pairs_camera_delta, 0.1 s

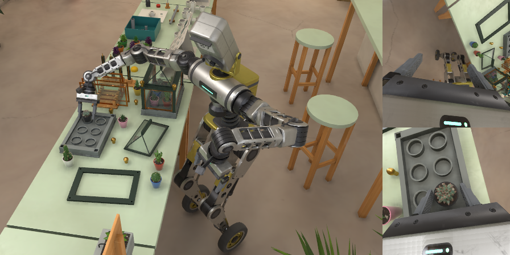R -550 -59 1946, -11 99 9, -99 -12 8, 64. L 55 160 1240, -19 59 79, -58 -71 40, 110. Base. Camera 1315, 4 -75 -66

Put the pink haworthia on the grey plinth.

R: position x=+0 y=-7 z=-6 | base forward=+0 left=+0 turn_left=+0.0
